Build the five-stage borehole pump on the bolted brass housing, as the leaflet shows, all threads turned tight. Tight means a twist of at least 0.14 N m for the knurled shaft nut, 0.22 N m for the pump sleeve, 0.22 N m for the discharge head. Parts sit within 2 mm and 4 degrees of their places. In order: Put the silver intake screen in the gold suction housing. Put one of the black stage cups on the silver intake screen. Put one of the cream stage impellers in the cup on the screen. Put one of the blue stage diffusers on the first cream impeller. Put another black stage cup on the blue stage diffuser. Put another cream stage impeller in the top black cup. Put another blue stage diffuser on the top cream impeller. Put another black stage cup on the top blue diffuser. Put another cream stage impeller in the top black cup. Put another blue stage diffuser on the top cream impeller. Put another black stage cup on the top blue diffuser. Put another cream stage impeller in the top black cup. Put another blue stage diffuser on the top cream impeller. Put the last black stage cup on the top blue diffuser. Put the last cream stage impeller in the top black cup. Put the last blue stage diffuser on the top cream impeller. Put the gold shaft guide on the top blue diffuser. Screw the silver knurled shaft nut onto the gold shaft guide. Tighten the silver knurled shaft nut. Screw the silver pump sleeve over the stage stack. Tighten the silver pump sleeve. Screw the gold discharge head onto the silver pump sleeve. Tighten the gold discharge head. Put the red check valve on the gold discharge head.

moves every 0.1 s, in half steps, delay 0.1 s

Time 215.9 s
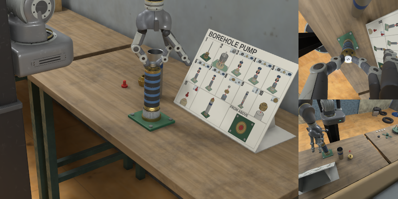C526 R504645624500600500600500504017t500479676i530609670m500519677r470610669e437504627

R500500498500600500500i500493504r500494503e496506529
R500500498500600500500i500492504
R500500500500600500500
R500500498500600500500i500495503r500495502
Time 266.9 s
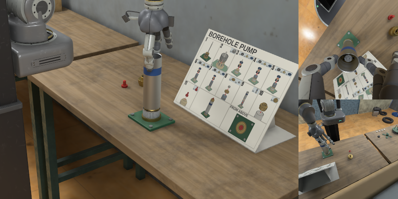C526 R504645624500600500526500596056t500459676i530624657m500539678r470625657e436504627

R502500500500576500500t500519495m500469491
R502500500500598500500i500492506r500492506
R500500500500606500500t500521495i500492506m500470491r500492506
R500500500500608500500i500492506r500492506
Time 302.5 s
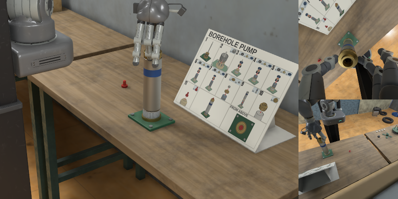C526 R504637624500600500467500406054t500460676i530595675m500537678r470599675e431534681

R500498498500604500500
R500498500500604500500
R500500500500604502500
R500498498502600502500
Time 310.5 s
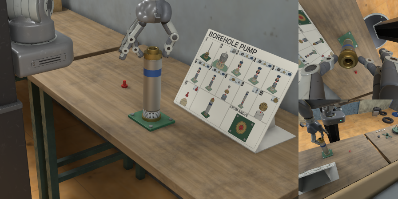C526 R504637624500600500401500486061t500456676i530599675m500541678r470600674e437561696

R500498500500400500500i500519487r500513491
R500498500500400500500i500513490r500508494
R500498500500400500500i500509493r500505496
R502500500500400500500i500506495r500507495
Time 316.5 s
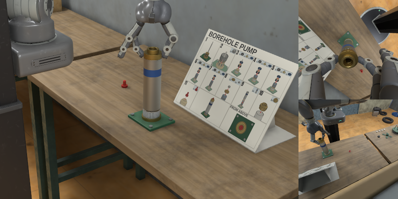C526 R504638624500600500401500512053t500461676i530599675m500537678r470603673e437565697

R500500500500500500500
hold
hold
R500500498500498500500t500516497m500477494r500504497
R500500498500496500500t500505499m500492499r500502499
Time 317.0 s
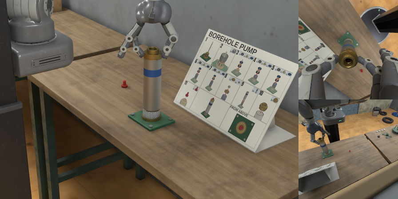C526 R504638624500600500401500511053t500461676i530599675m500537678r470603673e438565697

R500500500500494500500t500499500m500501500r500501500
R500500500500488500500t500498500m500502500
R500500498500474500500t500497500m500503500
R500500500500456500500t500496500m500503500r500499500
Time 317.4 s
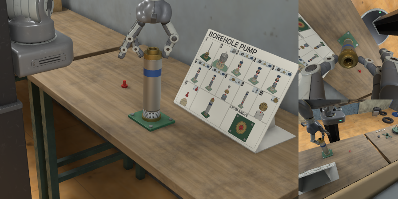C526 R504637624500600500400500503058t500459676i530599675m500539678r470603674e438563697

R500500500500432500500t500496500i500505497m500503500r500504498
R500500498500412500500t500498500i500511493r500510493
R500498498500406500500t500499500i500515491r500515490
R500498498500404500500i500516489m500501500r500515489e483432464
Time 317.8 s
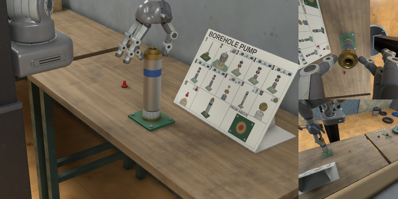C526 R504638623500600500414500449063t500455676i530606671m500542678r470608670e435552692

R500500500500404500500i500513490r500512491
R500500500500404498500i500506495r500507494
R500498500500404498500i500505496r500505496
R500498500500404500500i500503497r500504496
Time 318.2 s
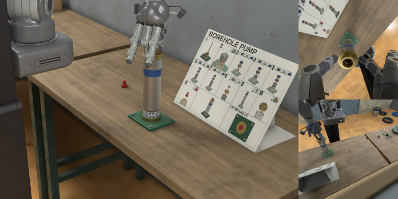C526 R504638623500600500472500404064t500455676i530618663m500543678r470621660e432536682

R502500500500406500500i500505496
R502500500500406500500i500505495
R500498500500404500500
R500498500500408500500
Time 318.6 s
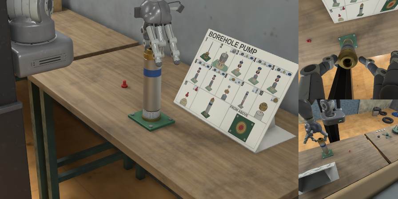C526 R504638623500600500545500410064t500455676i530623659m500543678r470624657e430521668

R500500500498426500500
R500500502500446500500e498480468
R500500502500472500500
hold
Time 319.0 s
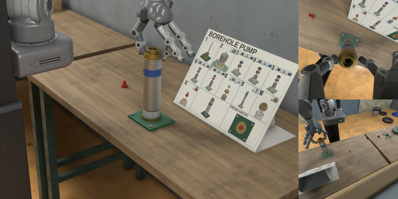C526 R504637624500600500583500444064t500455676i530625657m500543678r470625657e429513655

hold
hold
R500500500500504500500t500505500m500495500
R500500500500506500500
R500500500500508500500t500505500m500495500
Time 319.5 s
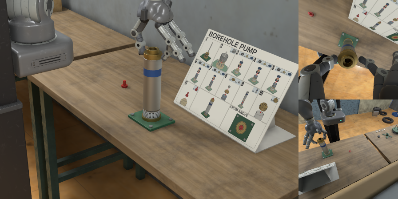C526 R504638623500600500583500444063t500456676i530625657m500542678r470625657e429513656

R500498498500510500500t500499500m500495500
R500498498500526500500m500495500
R500500500500546500500t500508499i500498502m500490498r500498502
R500502502500570500500t500517497i500495505m500481495r500494505
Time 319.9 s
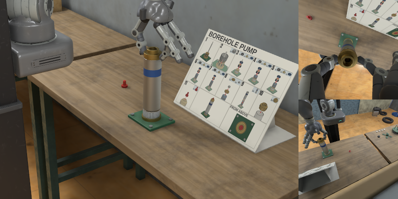C526 R504637623500600500576500435057t500457676i530625657m500537678r470625657e429514658

R498502500500590500500t500523495i500493506m500472491r500493506
R498500500500598500500t500521495i500492506r500492506
R500500500500598500500t500522495i500492506m500470491r500492506
R500500500500598500500i500492506r500492506
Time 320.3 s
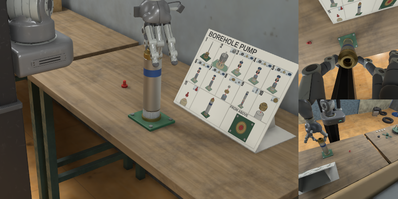C526 R504637623500600500522500402053t500460676i530618663m500536678r470618662e430524672

R500500500500598500500i500492505r500492505
R500500498500600500500i500492505r500492505
R500500498500600500500i500492505r500492505
R500500498500598500500i500492505r500492505
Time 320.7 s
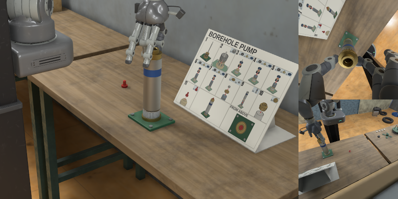C526 R504638624500600500447500415052t500460676i530608669m500536678r470608669e432540685

R500500498500598500500i500492505r500492505
R500500500500600500500i500493503r500493504
R500500500500600500500
R500500500500598500500
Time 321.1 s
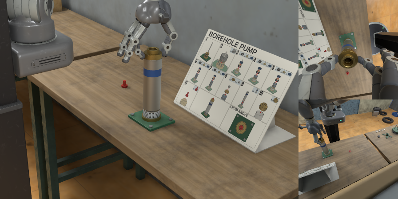C526 R504638624500600500403500476052t500461676i530599675m500536678r470599675e436557695

R500500498502596500500i500497501
R500500498502578500500
R500500500500554500500
R500500500500528500500
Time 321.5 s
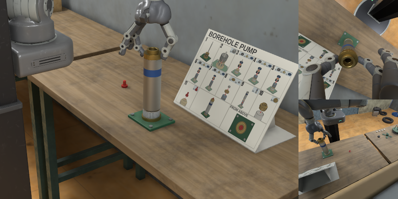C526 R504638624500600500410500544052t500461676i530595676m500536678r470597676e440572699

R500500498500508500500
hold
hold
R500500500500498500500t500510498m500484496
R500500500500496500500t500501500m500499500
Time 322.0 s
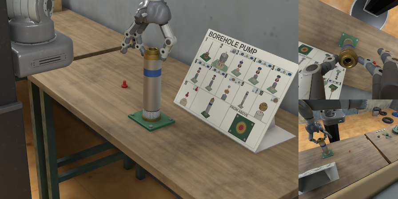C526 R504638624500600500417500555052t500461676i530595676m500536678r470597676e441575699

R500500500500492500500t500499500m500501500
R498500500500488500500t500497500m500502500
R498500498500474500500t500496500m500503500
R500500500500452500500t500495500i500509496m500505500r500508496
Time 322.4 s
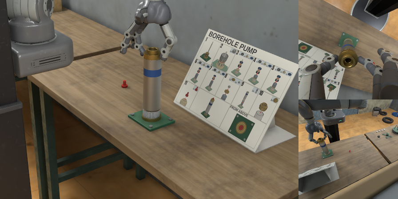C526 R504638624500600500414500550057t500458676i530594676m500538678r470597676e440574699

R500500500500428500500i500519490r500516491
R500500498500408500500t500498500i500520489r500516490
R500498498500398498500i500518488m500501500r500513491
R500498500500396498500i500513490r500510493
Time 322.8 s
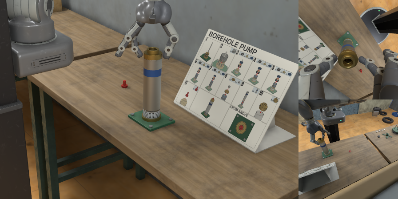C526 R504638623500600500400500500065t500454676i530611668m500543678r470610669e438562696

R500500500500398500500r500511491e483428468
R500500500498398500500i500505495
R500500500498398500500
R500498500500398500500i500502498r500504496
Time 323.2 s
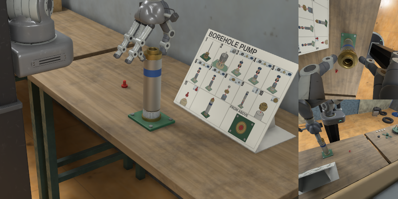C526 R504638623500600500431500428065t500454676i530623659m500543678r470621660e434545688

R502498500500400500500r500504496
R502500500500400500500r500505496
R500500500500398500500r500503497
R500498498500398500500r500503497
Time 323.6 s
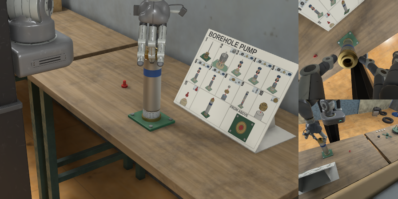C526 R504638623500600500503500400065t500454676i530625656m500543678r470622660e431528675

R500498498500398500500
R500498500500398500500e494448426
R500500502500400500500
R500500502500402500500
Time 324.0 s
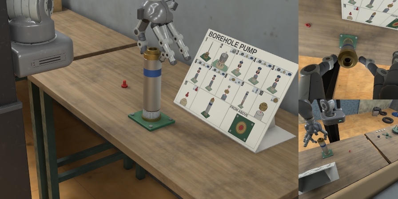C526 R504638623500600500574500433065t500454676i530625657m500543678r470625657e429514658

R502500500500420500500
R500498500500444500500
R500500502500472500500
R500500500500492500500
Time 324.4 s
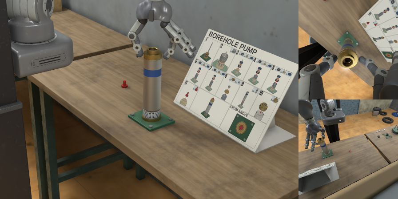C526 R504638624500600500599500488065t500454676i530625657m500543678r470625657e429507645

hold
hold
R500500500500504500500t500504500m500496500
R500500500500506500500t500505500m500495500
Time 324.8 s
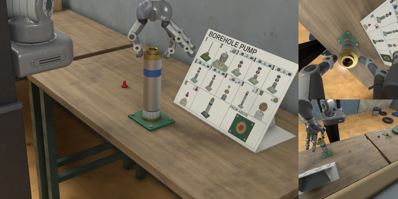C526 R504638624500600500600500492065t500454676i530625657m500543678r470625657e430507644

R500500500500508500500t500505500m500495500
R500500500500512500500t500505500m500495500e498506512
R500500500500526500500t500500499m500495500
R500500500500544500500m500499500
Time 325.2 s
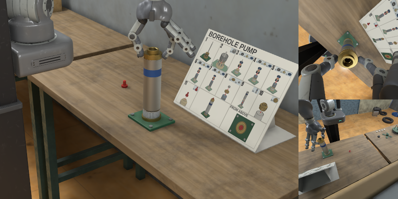C526 R504638623500600500599500485057t500458676i530625657m500538678r470625657e429508645

R500500500500568500500t500508499i500497503m500489498r500497502e499524553
R498500498500588500500t500516497i500493506m500478494r500493506
R498500500500596500500t500522495i500493506m500470490r500493506
R500502500500598500500i500492506r500492506
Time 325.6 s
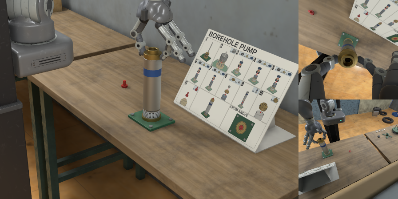C526 R504638623500600500580500440054t500459676i530622659m500537678r470622659e429513656

R500500500500598500500t500521495i500492506m500469490r500492506e507558580
R500500500500596500500i500492506r500492506
R502500500500596500500i500492505r500492505
R502500500500598500500i500492505r500492505
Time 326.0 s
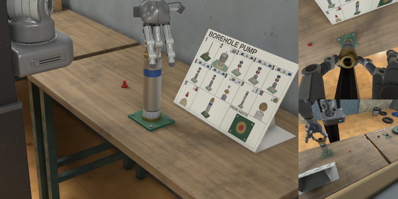C526 R504638623500600500516500401053t500460676i530613666m500536678r470613666e430525673

R500500500500598500500i500492505r500492505
R500500500500596500500i500492505r500492505
R502500498500596500500i500492505r500492504
R500500498500598500500
